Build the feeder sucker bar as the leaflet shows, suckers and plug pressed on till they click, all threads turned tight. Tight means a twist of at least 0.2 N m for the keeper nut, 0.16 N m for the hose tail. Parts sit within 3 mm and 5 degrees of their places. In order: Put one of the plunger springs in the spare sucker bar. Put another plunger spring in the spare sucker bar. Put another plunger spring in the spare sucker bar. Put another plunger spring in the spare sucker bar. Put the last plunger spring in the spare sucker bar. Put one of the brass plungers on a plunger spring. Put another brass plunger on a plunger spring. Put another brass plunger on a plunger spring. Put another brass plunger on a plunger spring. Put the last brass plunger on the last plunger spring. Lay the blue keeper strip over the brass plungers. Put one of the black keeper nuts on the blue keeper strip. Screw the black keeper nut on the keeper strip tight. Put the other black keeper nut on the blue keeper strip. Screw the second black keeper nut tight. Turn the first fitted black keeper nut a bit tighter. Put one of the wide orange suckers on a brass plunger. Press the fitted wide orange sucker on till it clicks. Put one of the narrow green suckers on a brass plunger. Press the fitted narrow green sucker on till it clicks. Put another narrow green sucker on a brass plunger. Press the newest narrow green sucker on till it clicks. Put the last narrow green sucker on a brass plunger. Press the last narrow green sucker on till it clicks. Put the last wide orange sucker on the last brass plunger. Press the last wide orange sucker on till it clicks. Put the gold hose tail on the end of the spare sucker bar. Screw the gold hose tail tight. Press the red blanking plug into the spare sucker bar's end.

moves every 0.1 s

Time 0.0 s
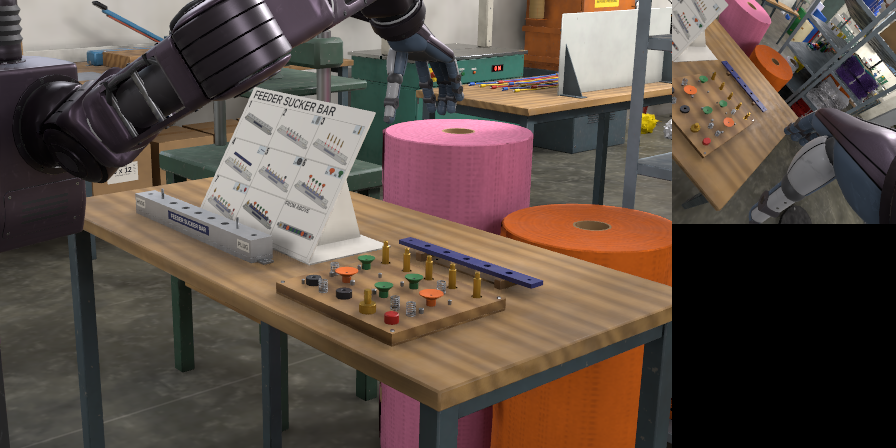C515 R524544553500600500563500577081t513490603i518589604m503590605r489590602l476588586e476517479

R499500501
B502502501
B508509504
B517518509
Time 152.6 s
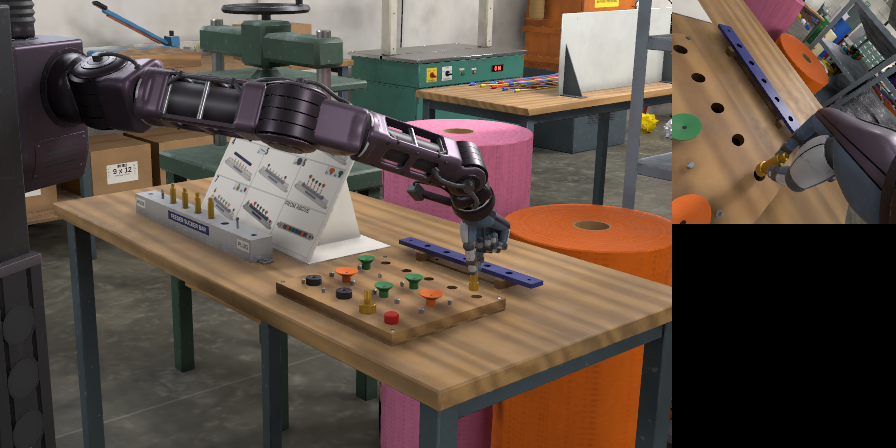C515 R554615619499600500552500585002t513528604i513548606m506537556r492534550l482535545e484551579

R462470520498500501500
R454482525497500501500
R449491530497500501500
R447495532497499502500
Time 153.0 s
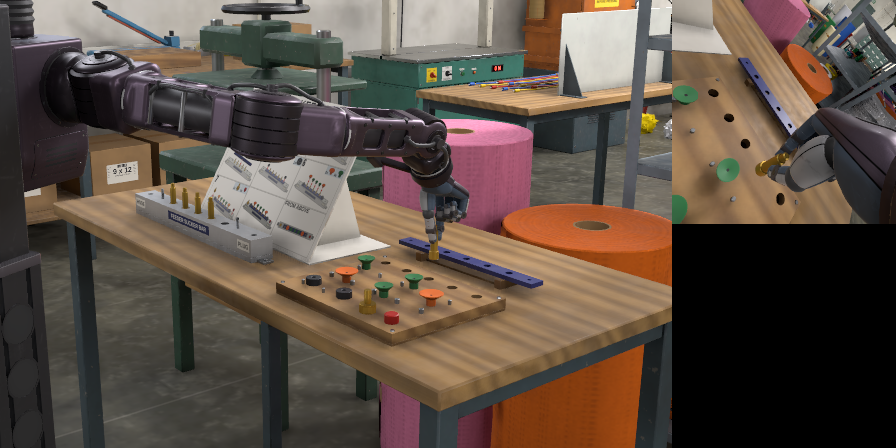C515 R537606628499600497552504585002t513528604i513548606m506537556r492534550l482535545e477552568

R447497532497499503500
R446497532497499503500
R447497533497500503500
R447497533496500503500e506500508
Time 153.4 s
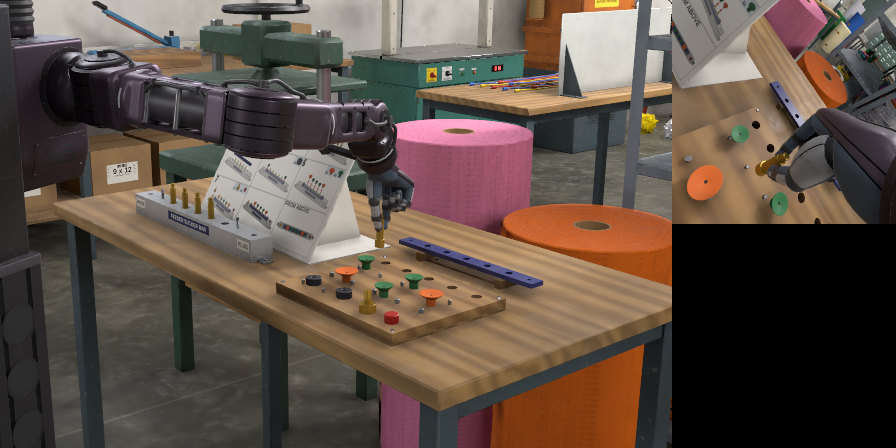C515 R516605640496600492551509585002t513528604i513548606m506537556r492534550l482535545e475550566

R448497534496499503500e510502514
R449497534496499503500
R450497536496500503500
R451497538496500503500
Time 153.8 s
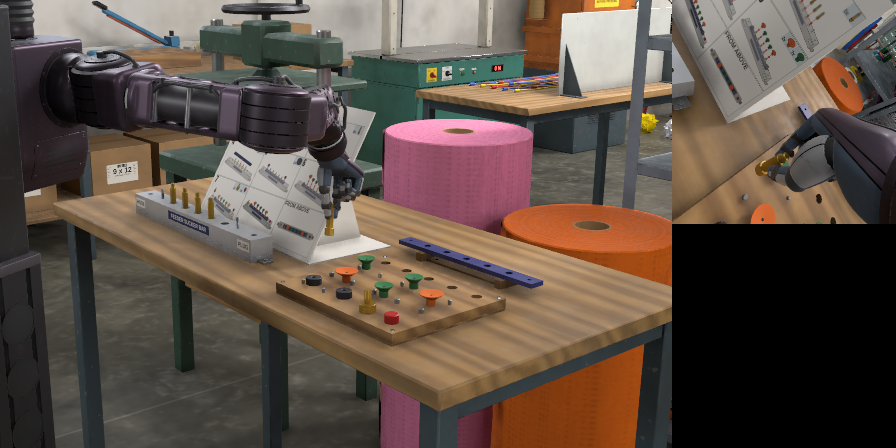C515 R498604652493599487550515585002t513528604i513548606m506537556r492534550l482535545e481550573

R454497540496500503500
R455497542497499503500
R456497544497499503500
R458496545497500503500
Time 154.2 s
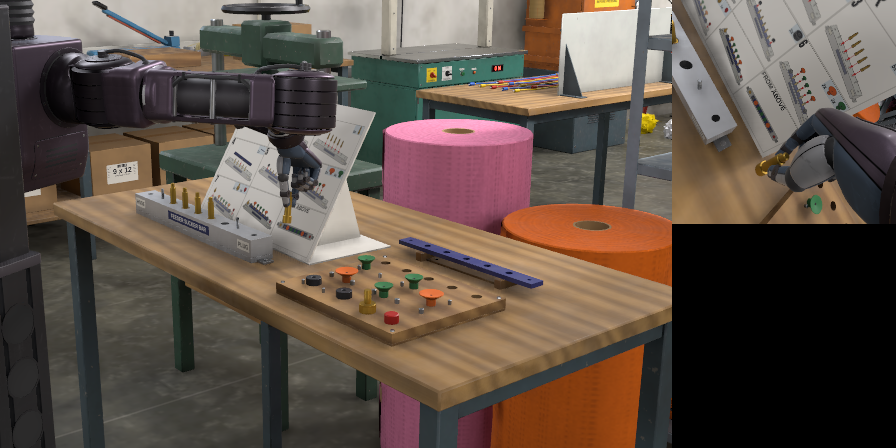C515 R478603670489598481549522584002t513528604i513548606m506537556r492534550l482535545e489547593

R459496546497500502500e510487567
R460497546497500502500e504482569
R460498547497499502500e497476571
R461501546497499502500t499506499r500501499e489476570
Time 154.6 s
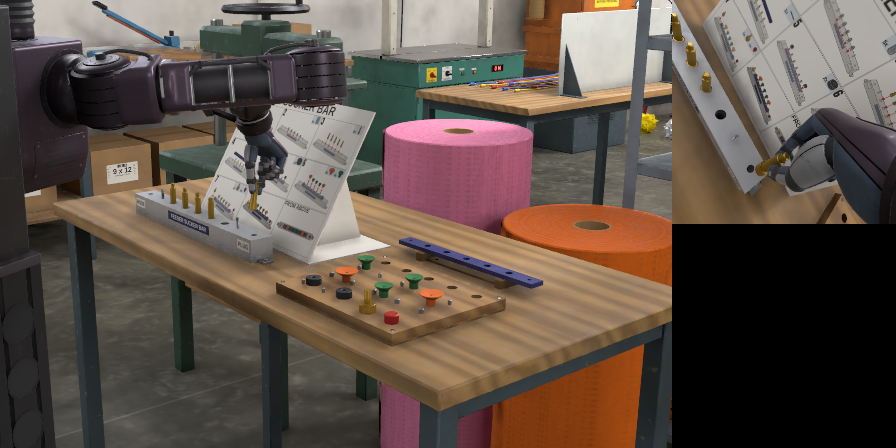C515 R462602688487596477548527583001t513528604i513548606m506537556r492534550l482535545e492541622

R463508545e484484566
R466516541e482498558
R475522528
R486524514
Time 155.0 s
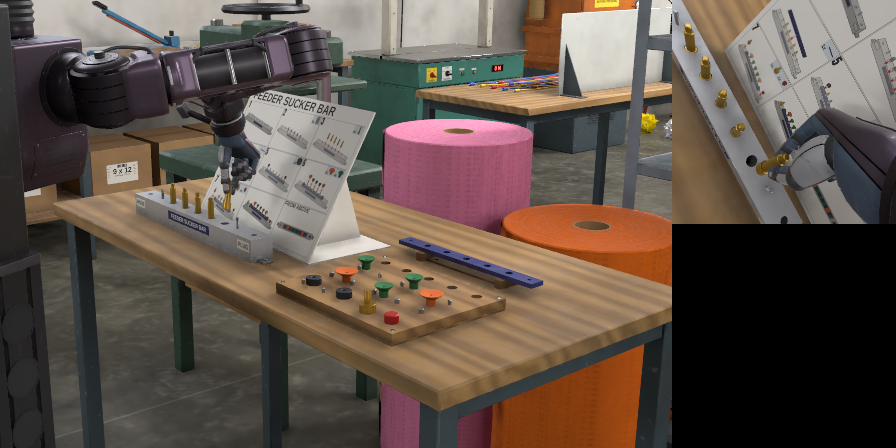C515 R449607704486596474547529583002t512528605i513548606m506537556r492535549l482535545e485538645

R495517504
hold
Rt502506498
hold
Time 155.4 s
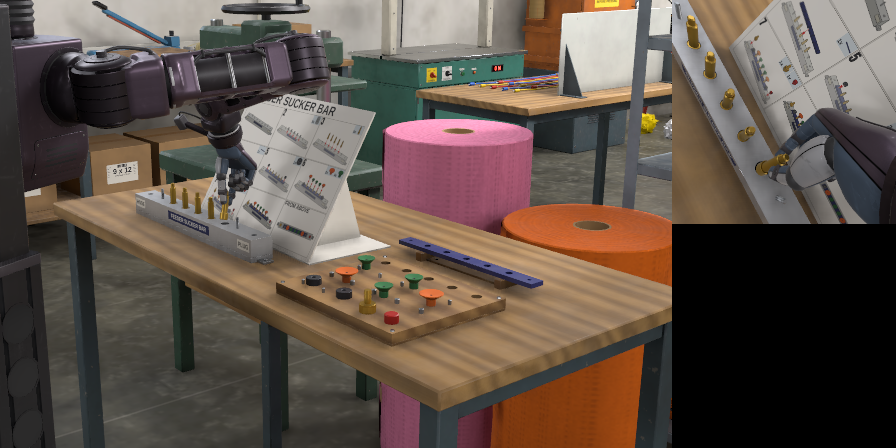C515 R448612706486596475547529583002t512528605i513548606m506537556r492535549l482535545e485541647

hold
hold
hold
R500500499
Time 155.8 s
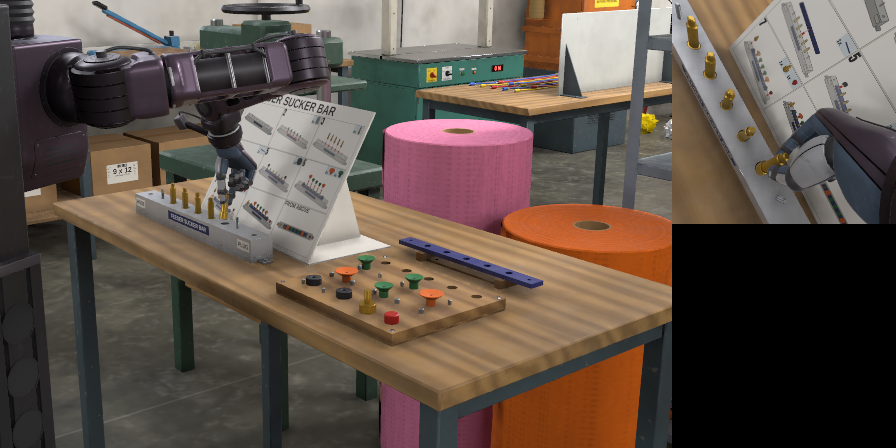C515 R448611706486596475547529583001t513528604i513548606m506537556r492535549l482535545e485541647

hold
hold
hold
R499502499
R499504498
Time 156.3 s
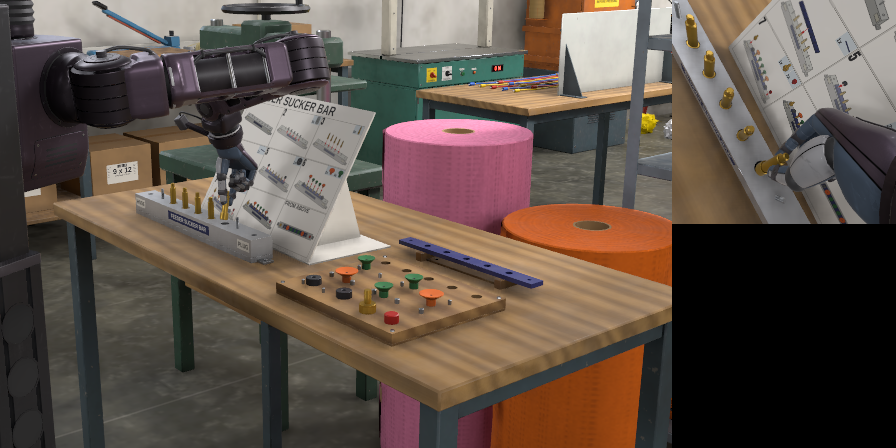C515 R448612705486596475547529583001t513528604i513548606m506537556r492535549l482535545e485541647

R500504499
R500502501
R500501503
R500501503501500499500
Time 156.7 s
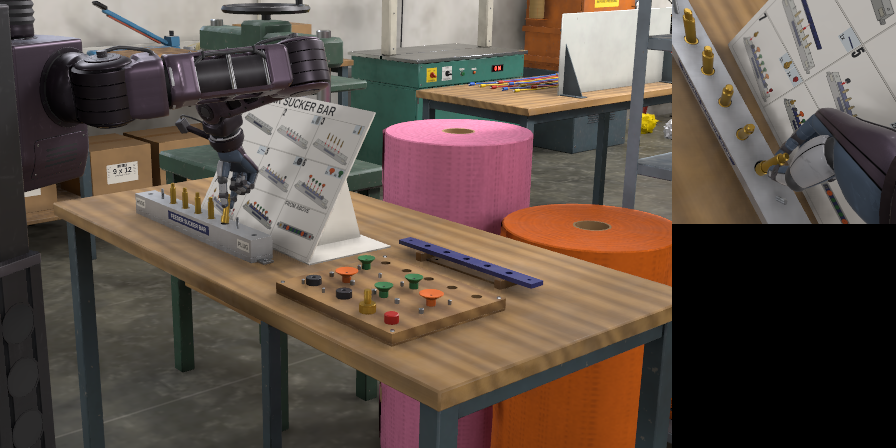C515 R449613705486596475547529583001t513528604i513548606m506537556r492535549l482535545e485542647

R499501499507500496500
R496501494513500492500
R494502490517500490500
R494503490517501490500
